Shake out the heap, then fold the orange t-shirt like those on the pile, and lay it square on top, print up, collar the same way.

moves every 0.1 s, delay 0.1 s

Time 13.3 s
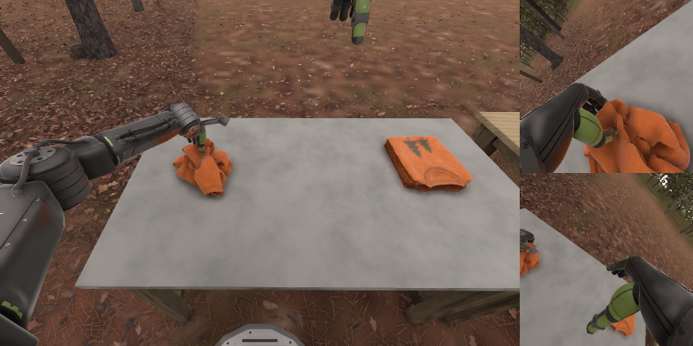C548 R533525351500600500500500600096t515488623i521606624m504606625r487607622l472604602e593512292 L452631398499600504517504401013t517463620i521438623m504432624r488431622l472429609e416568307 E500548

Lt503476488i499518494m500512497r500507500l500507500
Lt502477488i499520493m500510497r500506500l500507500
Lt503476487i500522492m501511497r500506500l500506500
Lt503474486i500523492m501511497r500505500l500505500
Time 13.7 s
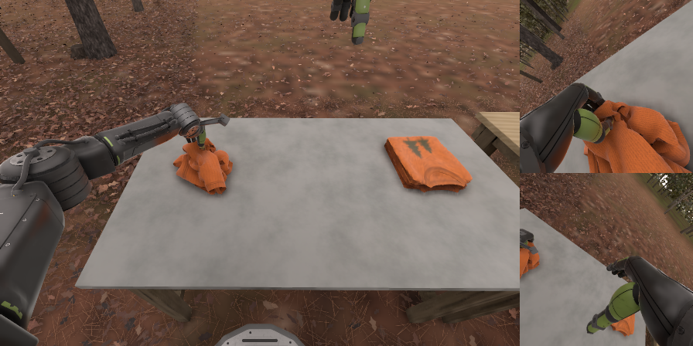C548 R533525351500600500500500600096t515488623i521606624m504606625r487607622l472604602e593512292 L452631398499600504517504401003t517457619i520438624m504438623r488438622l472437609e416568307 E500548

Lt503473485i500524491m501512496r500505500l500504500
Lt503472484i499524490m500513496r500504500l500504500
Lt503471483i501526489m500513495r500504500l500504500
Lm500513495r500504500
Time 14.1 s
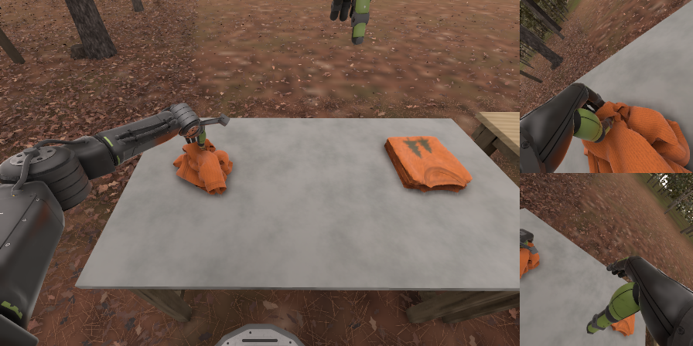C548 R533525351500600500500500600096t515488623i521606624m504606625r487607622l472604602e593512292 L452631398499600504517504401002t519457620i522440625m504441625r488444622l472442609e416568307 E500548

Lt502470482m501513494l501502500
Lt503469482i500526488m501513494r500503499l501502500
Li501527488m501513494
Lm500514494
Rm500499500 Lr500502500l500501500
